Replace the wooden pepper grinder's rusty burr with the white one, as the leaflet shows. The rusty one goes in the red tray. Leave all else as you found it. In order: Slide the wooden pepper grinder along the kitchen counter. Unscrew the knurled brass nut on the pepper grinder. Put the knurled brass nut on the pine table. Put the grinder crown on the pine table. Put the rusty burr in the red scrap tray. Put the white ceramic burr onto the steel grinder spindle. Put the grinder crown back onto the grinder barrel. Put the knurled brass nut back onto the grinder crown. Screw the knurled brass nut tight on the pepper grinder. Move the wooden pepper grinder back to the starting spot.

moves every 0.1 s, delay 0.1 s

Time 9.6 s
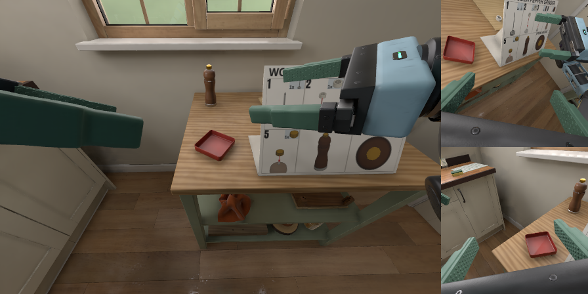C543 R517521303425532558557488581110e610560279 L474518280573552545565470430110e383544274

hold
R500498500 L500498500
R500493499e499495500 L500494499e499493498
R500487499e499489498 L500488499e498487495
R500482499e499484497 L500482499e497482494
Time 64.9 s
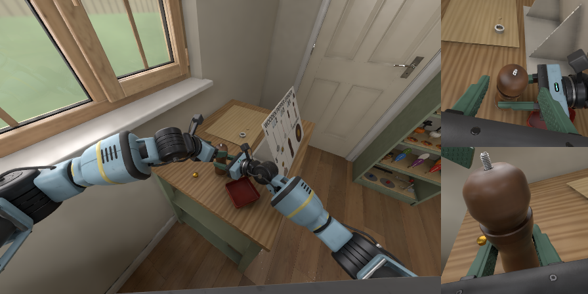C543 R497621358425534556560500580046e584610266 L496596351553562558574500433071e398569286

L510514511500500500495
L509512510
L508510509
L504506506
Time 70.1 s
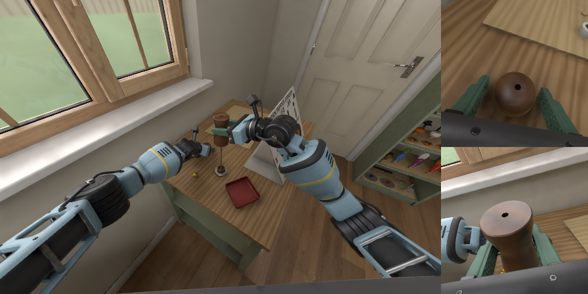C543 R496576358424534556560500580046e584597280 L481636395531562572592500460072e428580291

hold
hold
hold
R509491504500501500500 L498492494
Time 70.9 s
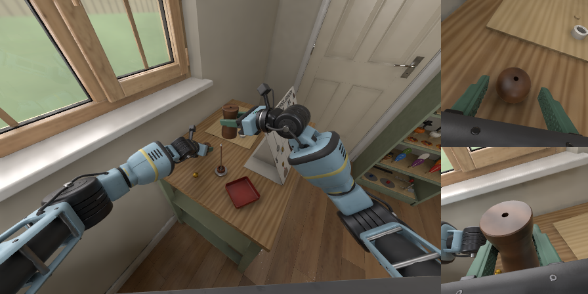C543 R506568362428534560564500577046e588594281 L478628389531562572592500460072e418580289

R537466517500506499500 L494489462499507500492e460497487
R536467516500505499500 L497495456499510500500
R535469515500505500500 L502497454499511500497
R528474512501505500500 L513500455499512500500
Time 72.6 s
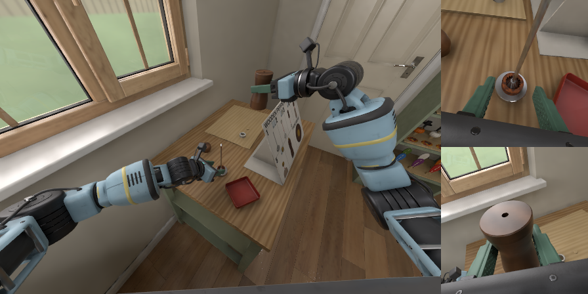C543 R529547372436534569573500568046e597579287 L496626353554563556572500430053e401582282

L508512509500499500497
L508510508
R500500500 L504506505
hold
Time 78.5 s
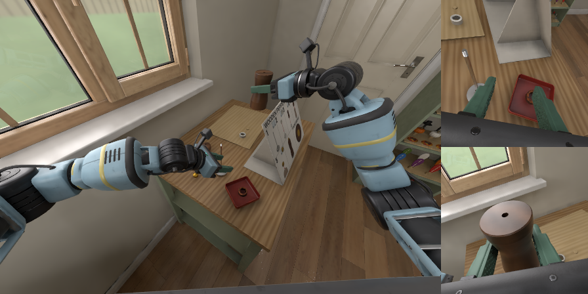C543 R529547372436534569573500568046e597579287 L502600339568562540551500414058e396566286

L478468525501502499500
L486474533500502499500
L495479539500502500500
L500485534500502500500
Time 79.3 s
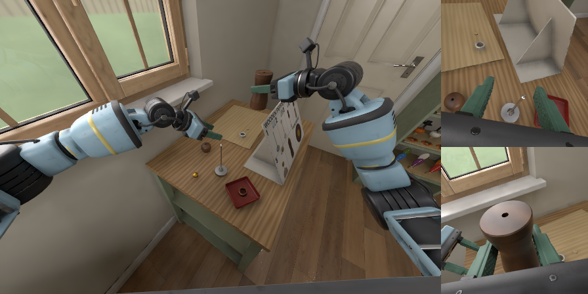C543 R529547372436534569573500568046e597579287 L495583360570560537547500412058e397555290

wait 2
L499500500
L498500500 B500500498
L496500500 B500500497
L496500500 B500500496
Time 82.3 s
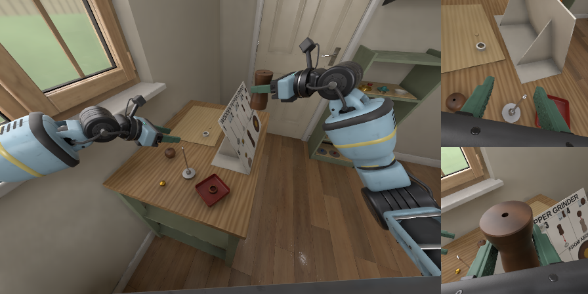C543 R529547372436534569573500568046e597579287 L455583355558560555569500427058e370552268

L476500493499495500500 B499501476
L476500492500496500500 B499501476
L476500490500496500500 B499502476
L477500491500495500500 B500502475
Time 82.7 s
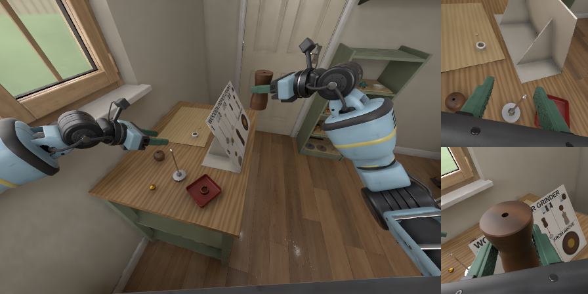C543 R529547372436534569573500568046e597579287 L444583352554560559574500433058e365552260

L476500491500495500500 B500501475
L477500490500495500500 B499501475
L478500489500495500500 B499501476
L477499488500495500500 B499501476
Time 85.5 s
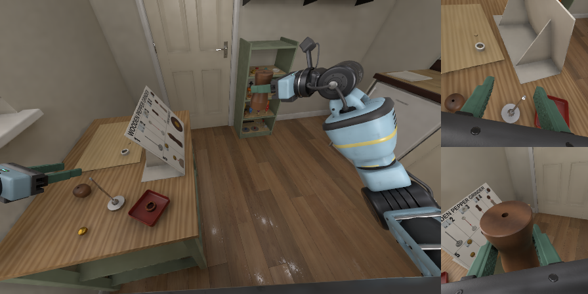C543 R529547372436534569573500568046e597579287 L389583317524560576595500470058e353539202

L493500493500498500500 B500500491
L495500494 B500500492
L497500496500499500500 B500500494
L496500497 B500500495
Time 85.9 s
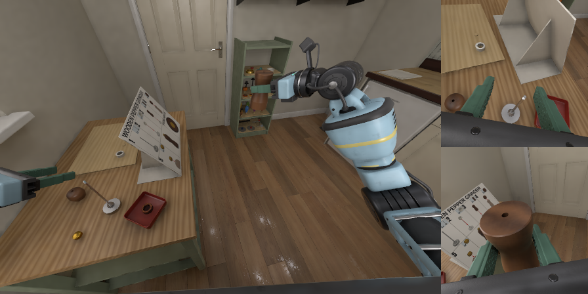C543 R529547372436534569573500568046e597579287 L387583314522560577596500473058e353538199

L496500497500499500500 B499500496
L498500498 B499501497
L499500498
hold
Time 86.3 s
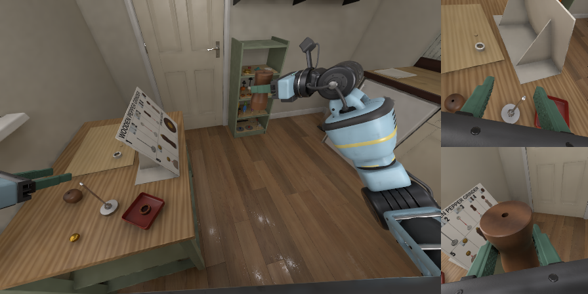C543 R529547372436534569573500568046e597579287 L385583313521560577597500474058e354538197

hold
hold
hold
hold
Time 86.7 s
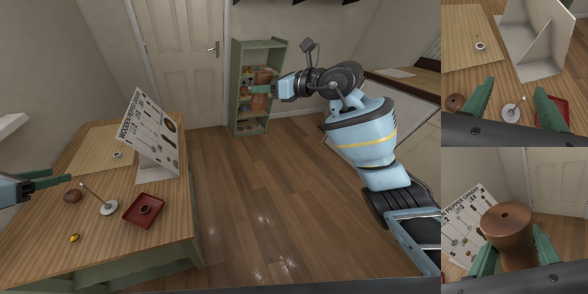C543 R529547372436534569573500568046e597579287 L385583313521560577597500474058e354538197

L497505510
L493511522
L490516533
L487519540
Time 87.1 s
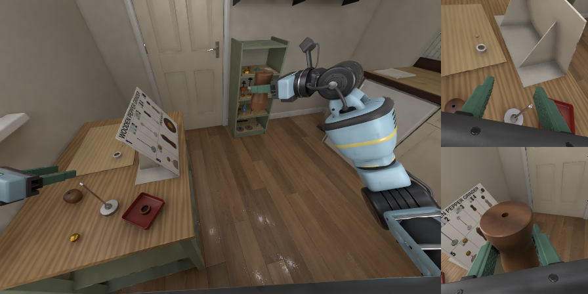C543 R529547372436534569573500568046e597579287 L383586319521560577597500474058e353539202

L486521543
L487522542
L487523542
L486525541500501501500
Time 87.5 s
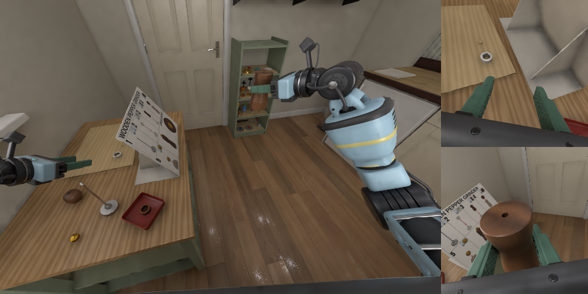C543 R529547372436534569573500568046e597579287 L378595338521560577596499474058e351545219

L486528540
L487529539
L488531538
L488531537e516520539
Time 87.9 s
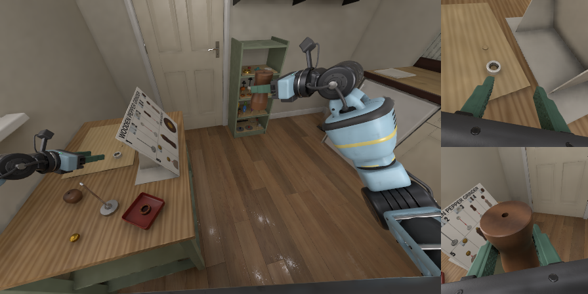C543 R529547372436534569573500568046e597579287 L372607356522560577596500473058e355552237

L488531536
L488528535
L491525528500500500500
L493517520
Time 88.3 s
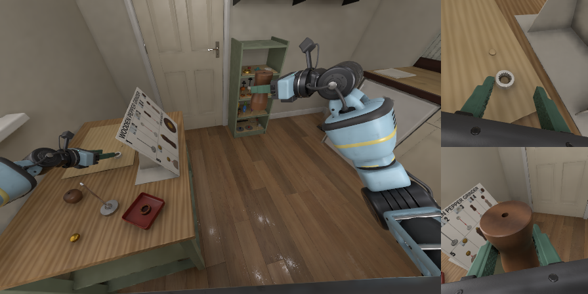C543 R529547372436534569573500568046e597579287 L368621371522560577596500473058e363563254

L496509510
hold
hold
hold
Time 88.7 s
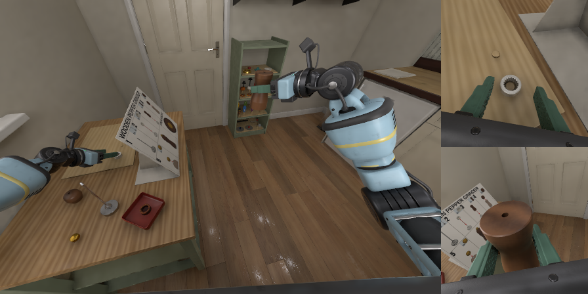C543 R529547372436534569573500568046e597579287 L366624375522560577596500473058e369568261

L500507504
L500515509500500500496
L502516511
L502513511500500500495
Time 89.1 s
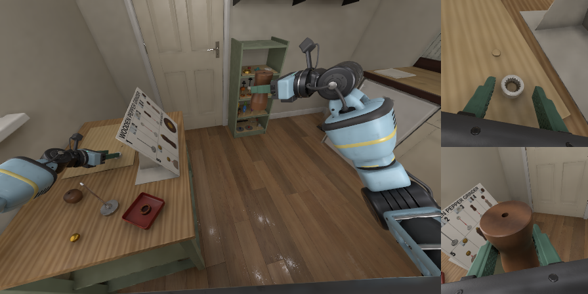C543 R529547372436534569573500568046e597579287 L366629377522560577596499473054e372571263

L502511511
L503510510
L502505506
hold
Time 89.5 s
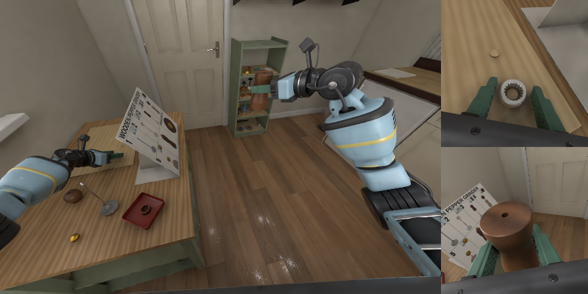C543 R529547372436534569573500568046e597579287 L368633382522560577596499472050e380575271

hold
L500500500500500500460
L500500501500500500460
L501500501500500500460
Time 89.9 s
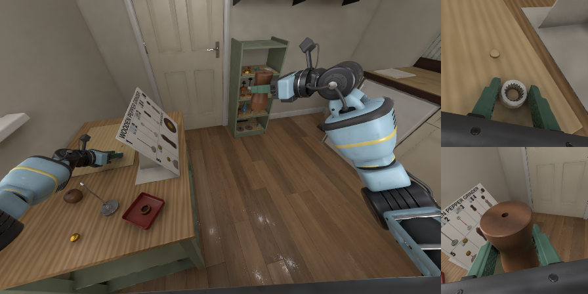C543 R529547372436534569573500568046e597579287 L367633382522560577596499473038e381575271

L500500500500500500490
L499500499500500500490
L500500499500500500490
L500500500
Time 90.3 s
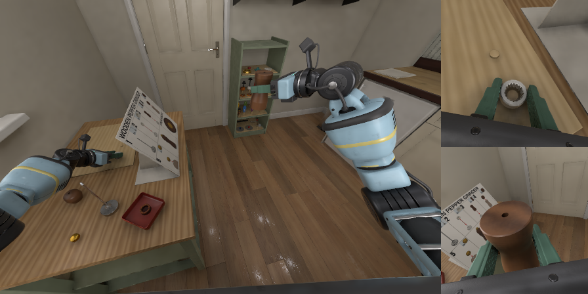C543 R529547372436534569573500568046e597579287 L367633382522560577596499473037e381575272

hold
hold
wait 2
L500489500
L500477499
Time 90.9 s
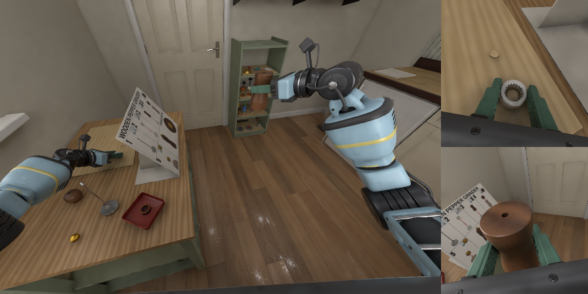C543 R529547372436534569573500568046e597579287 L367633382522560577596499473037e381575272

L500468496
L502464491500500500500
L502457488
L503453485
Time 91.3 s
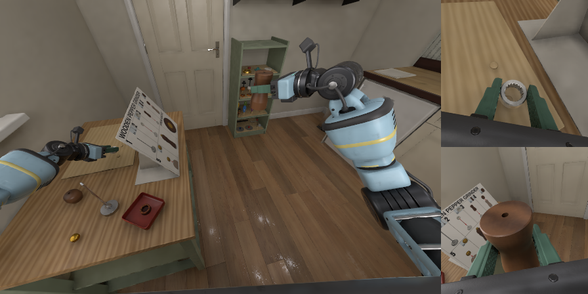C543 R529547372436534569573500568046e597579287 L368620380522560577596500473037e372567265

L504451484500500500500
L504451484500499500500
L504451484
L506451483
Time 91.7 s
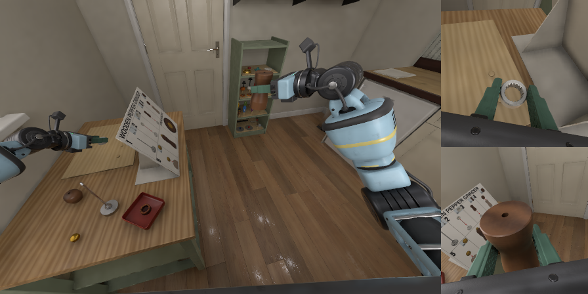C543 R529547372436534569573500568046e597579287 L369599373521560577596500474037e362555255

L510452483500500499500e490479482
L515454483
L521458483
L528462483500499500500
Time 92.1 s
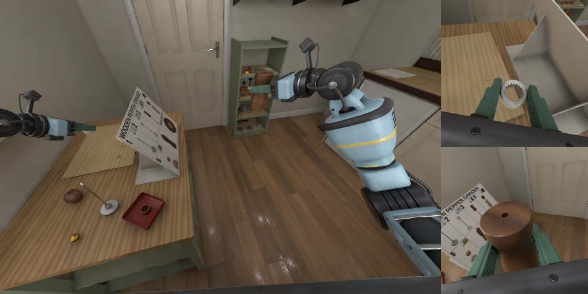C543 R529547372436534569573500568046e597579287 L374578366521560577597500474037e357546246

L535467484
L540473484
L545481485
L548487486
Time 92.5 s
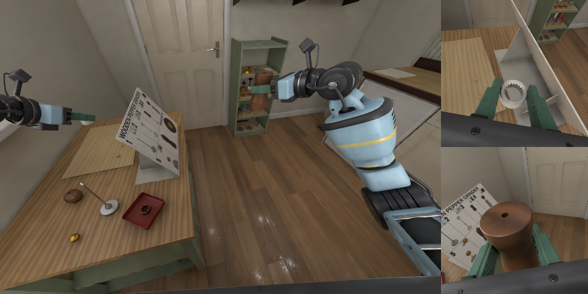C543 R529547372436534569573500568046e597579287 L388564358520560578597500475037e356542242

L549491488500499500500e504494511
L550494489e505494514
L551497489e507495518
L551498489
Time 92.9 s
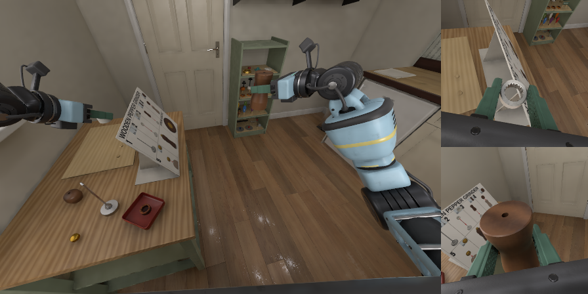C543 R529547372436534569573500568046e597579287 L410559352519560578597500476037e357540246

L549497489
L546497489
L538497491
L528499494
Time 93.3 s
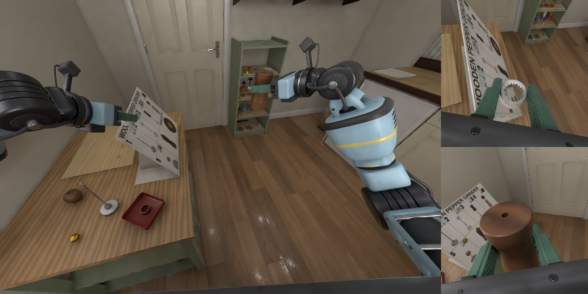C543 R529547372436534569573500568046e597579287 L431558347519560578597500476037e362538256

L514500497
L504500499
L500499500500499500500
hold
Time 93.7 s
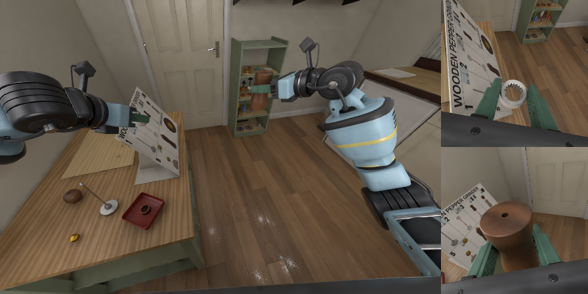C543 R529547372436534569573500568046e597579287 L439558345519560578597500476037e364538261

L500500500
hold
B500500506
B500499516
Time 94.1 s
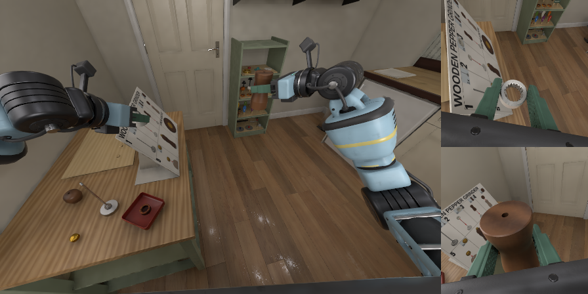C543 R529547372436534569573500568046e597579287 L439558345519560578597500477037e365538261

B501498527
B501498538
B501498548
B502497556
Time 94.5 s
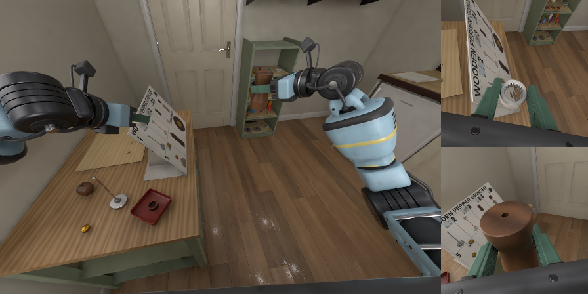C543 R529547372436534569573500568046e597579287 L439558345518560578597500477037e365538261

B502496563
B502496569
B502496573
B502496576
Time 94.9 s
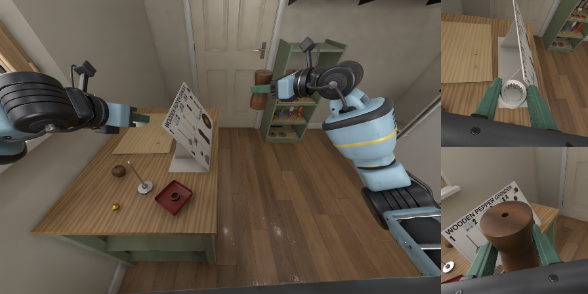C543 R529547372436534569573500568046e597579287 L439558345519560578597500477037e365538261

B502496578
B502496578
B502496575
B502496571
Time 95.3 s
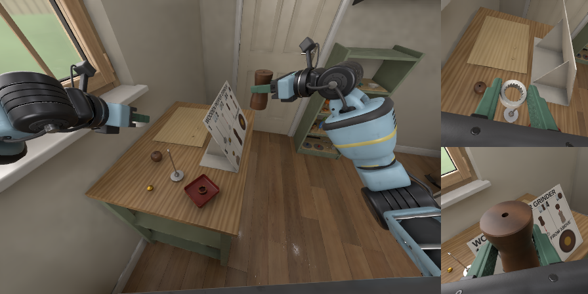C543 R529547372436534569573500568046e597579287 L439558345519560578597500477037e365538261

B502496565
B502497559
B502497551
B501498541
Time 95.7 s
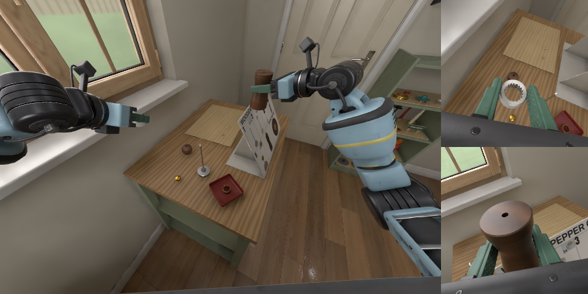C543 R529547372436534569573500568046e597579287 L439558345519560578597500477037e365538261

B501498531
B501499520
B500499509
hold
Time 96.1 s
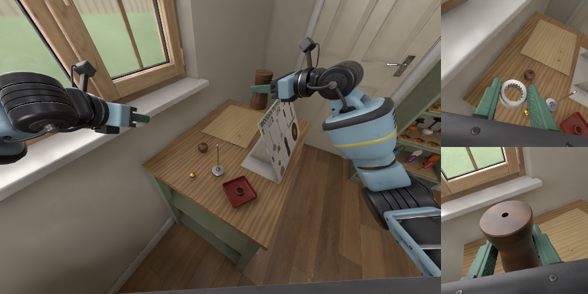C543 R529547372436534569573500568046e597579287 L439558345519560578597500477037e365538261

hold
hold
hold
L511505502500503500500
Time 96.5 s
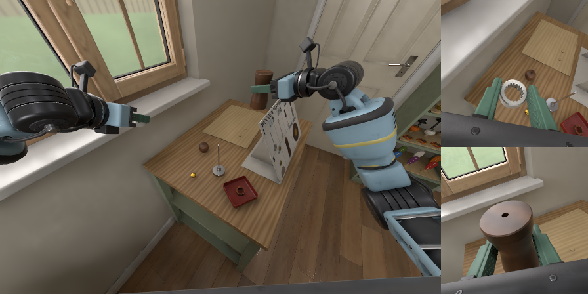C543 R529547372436534569573500568046e597579287 L439558345518560578597500477037e365538261

L523511505499506500500
L534517508499508500500
L541520509500510500500
L544522509500511501500e520507525
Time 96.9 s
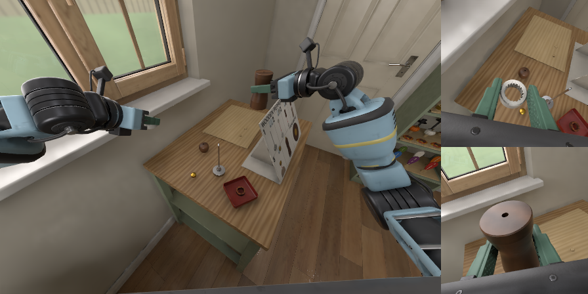C543 R529547372436534569573500568046e597579287 L448562347524561576595500469037e369540267

L545522509499512500500e523506525
L545522510500512500500e524509524
L545522510500512500500e525511523
L545522509500512499500e527512522
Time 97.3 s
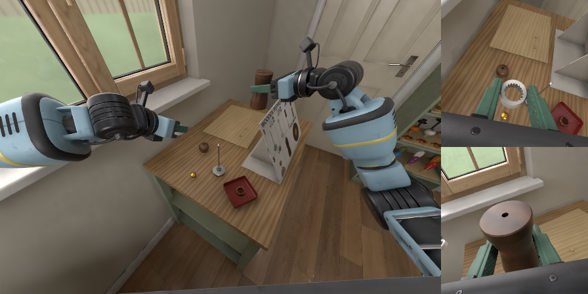C543 R529547372436534569573500568046e597579287 L467572351537562570588500453037e379543278

L544522509501512499500e528512520
L543521509501511499500e528512518
L541520508501510499500e529511517
L533517506501509500500
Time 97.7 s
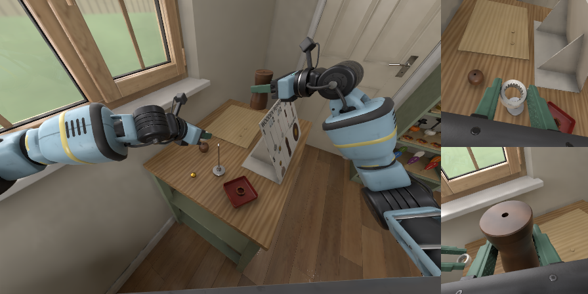C543 R529547372436534569573500568046e597579287 L487581356549561562579500438037e391549287

L523511505501506500500
L512505502500503499500
hold
hold
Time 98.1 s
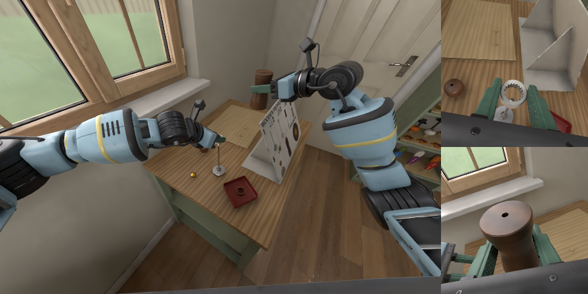C543 R529547372436534569573500568046e597579287 L498587358555560558573500431037e399551291

hold
L500509500
L500520499
L500532499
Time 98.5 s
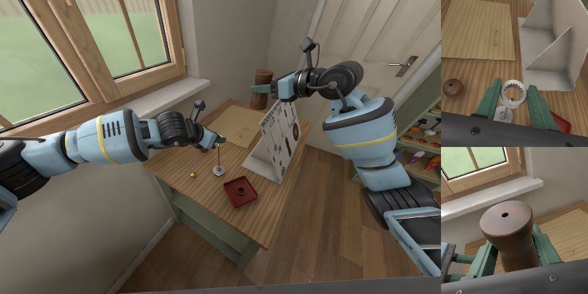C543 R529547372436534569573500568046e597579287 L498588358555560558572500431037e399552291

L500539499e503521498
L500544499e504523497
L500545499e505526495
L500545499e506527494
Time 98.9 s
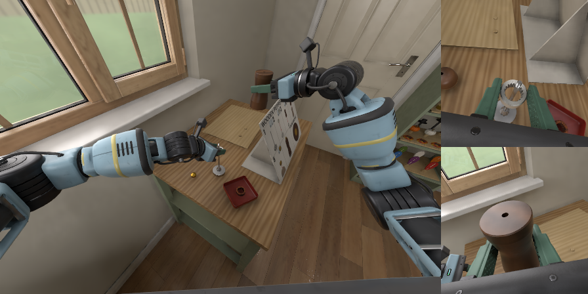C543 R529547372436534569573500568046e597579287 L498604357555560558573500431037e400561290

L500542499e507526495
L500534499e506520495
L500525500
L500517500
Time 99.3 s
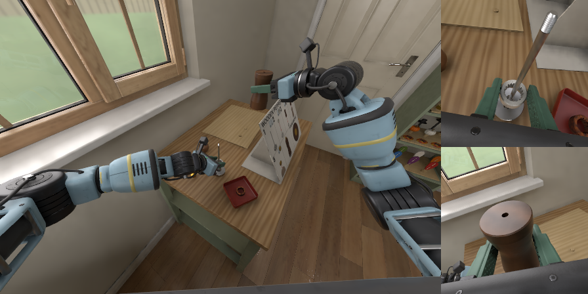C543 R529547372436534569573500568046e597579286 L498623357555560558573500431037e403572287

L500515499
L500513500
L500512500500500500517
L500508500
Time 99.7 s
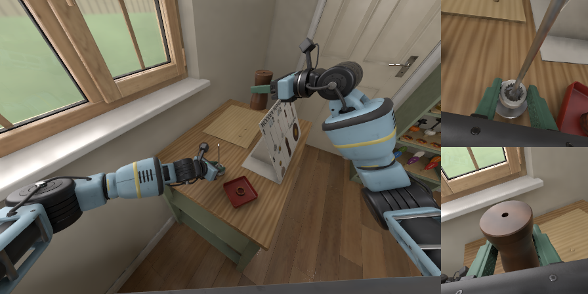C543 R529547372436534569573500568046e597579287 L498630357555560558573500431037e405577286

hold
hold
hold
hold
L494490494
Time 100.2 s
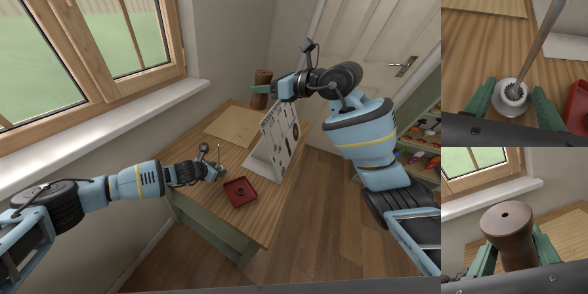C543 R529547372436534569573500568046e597579287 L498632357555560558573500431054e405578286

R498501499 L487480489500500500506
R490507496500498500500 L478477490500498500500e474486494
R480516492500497500500 L470482495500496501516
R470525489500496500500 L461491507499493501500
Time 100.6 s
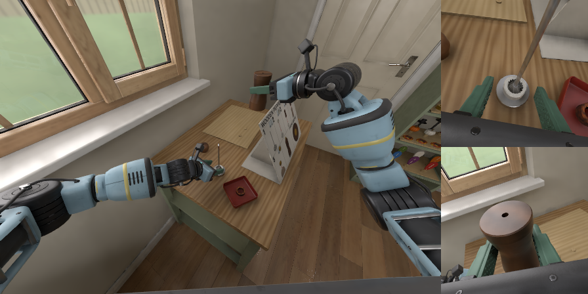C543 R528548371435534568572500569046e597580286 L493625354554560559573500432060e398575284

R463529486500494500500 L459499521499489500500
R461532485500494500500 L469504536499488501500e502497503
R461532485500494500500 L482504546499488501500e519496514
R462532485500494500500 L492502552500488501500e530498518
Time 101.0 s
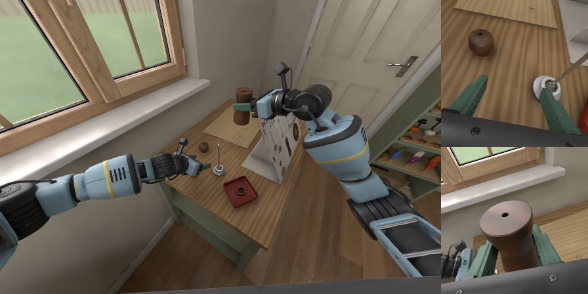C543 R513560366430534563567500574046e591588284 L477624363545562565582500443076e393572282

R463530485500494501500 L496503550500489500500e535500518
R470525488500495501500 L498503541500491500500e532500515
R479518492500496500500 L499502529500493500500e525500511
R489509495 L500501515
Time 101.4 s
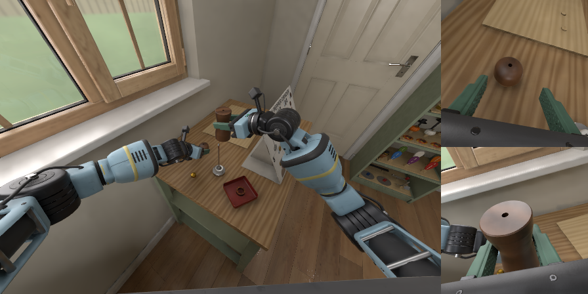C543 R497573360425534557560500580046e584595282 L474625383534562571590499457076e406571289

R497502498
L500500500
hold
hold
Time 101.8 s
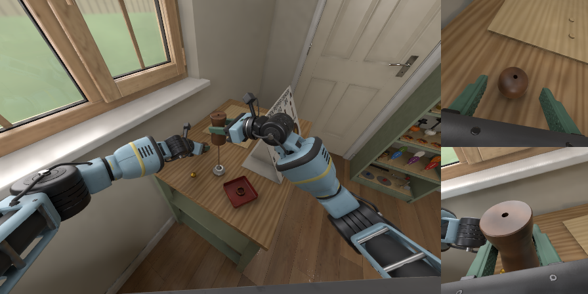C543 R494576358424534555559500581046e583596281 L474625387532562572592499460076e409571290

hold
hold
L501500500
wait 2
R500499500
hold
R500505500 L501505503
